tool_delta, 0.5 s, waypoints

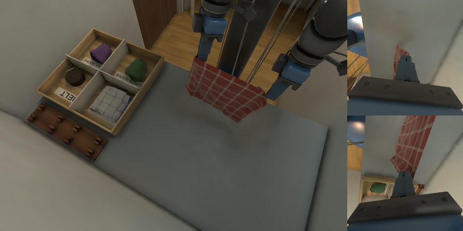R 68 421 363, -14 96 -25, 10 -24 -97, 2. L 268 457 246, -13 97 -20, -49 -24 -84, 1. Base. Camera 731, -4 93 37, 100 4 0

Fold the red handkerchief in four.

R497499500501499500498 L503499501500501500499 B500500500
